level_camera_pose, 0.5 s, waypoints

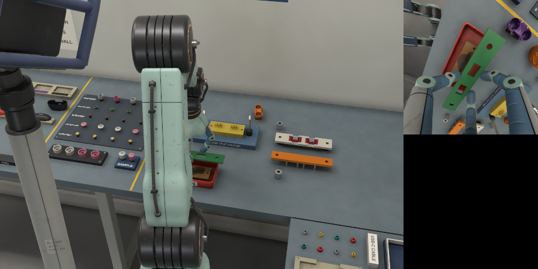R -46 919 1002, 2 100 6, 23 -6 97, 42, tips 0 -30 146, 24 15 146, -24 15 145. Base. Camera 1002, -1 65 76, 100 2 0
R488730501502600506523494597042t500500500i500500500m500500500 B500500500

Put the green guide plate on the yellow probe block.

R502719522501600505522495597028t500502499i499498499m501499500
